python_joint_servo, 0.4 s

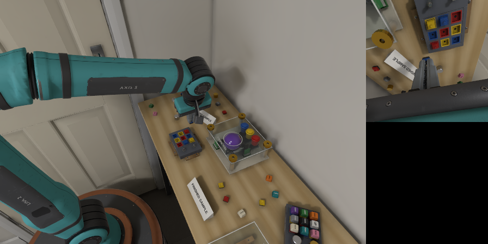R joints 8 -11 121 18 69 -91, 535 0 72, 7 28 -96, -97 23 -1, 3. Camera 212 -483 632, 36 61 -70, 82 -57 -7
arm.servo_j([0.134, -0.193, 2.112, 0.309, 1.204, -1.587])
arm.gripper.move(0.003)

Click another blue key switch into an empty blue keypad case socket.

arm.servo_j([0.199, -0.226, 2.162, 0.299, 1.215, -1.657])
arm.gripper.move(0.000)
